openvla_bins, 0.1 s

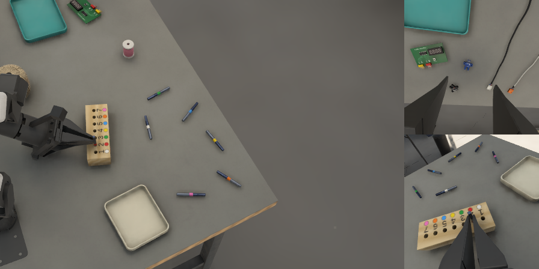R -244 10 1123, 76 31 57, 0 88 -48, 6. L -343 -477 1312, -12 47 87, -36 -84 41, 75. Camera 1068, 9 -48 -87

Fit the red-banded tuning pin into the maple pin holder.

128 128 128 128 128 128 0 128 128 128 128 128 128 255
